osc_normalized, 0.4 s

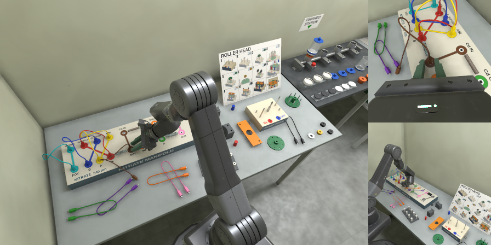R 608 77 84, 35 66 -67, 88 -47 -1, 24. Base. Camera 58 265 1009, 45 -40 -80, -61 -79 5

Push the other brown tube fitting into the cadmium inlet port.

[-0.269, -0.116, 0.378, -0.036, 0.304, -0.069, 0.56, 0.000, 0.000, 0.000]
